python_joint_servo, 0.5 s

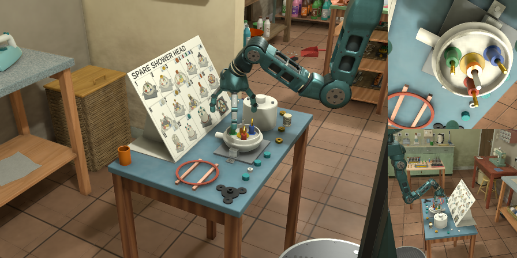R joints 1 2 121 -13 -85 -162, 432 -31 125, 0 0 -100, -93 37 0, 142, tips 0 -78 152, 69 40 153, -69 40 153. Torso joints 766. Base. Camera 302 1232 766, 18 -86 -48, -98 -19 -2
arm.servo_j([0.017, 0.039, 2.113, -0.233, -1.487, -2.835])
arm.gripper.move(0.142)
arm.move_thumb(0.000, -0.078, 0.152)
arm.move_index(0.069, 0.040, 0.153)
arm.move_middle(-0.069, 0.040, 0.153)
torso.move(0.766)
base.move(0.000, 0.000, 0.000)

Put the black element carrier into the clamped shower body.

arm.servo_j([-0.127, 0.082, 2.112, -0.328, -1.565, -2.733])
arm.gripper.move(0.104)
arm.move_thumb(0.000, -0.065, 0.153)
arm.move_index(0.049, 0.028, 0.153)
arm.move_middle(-0.050, 0.028, 0.153)
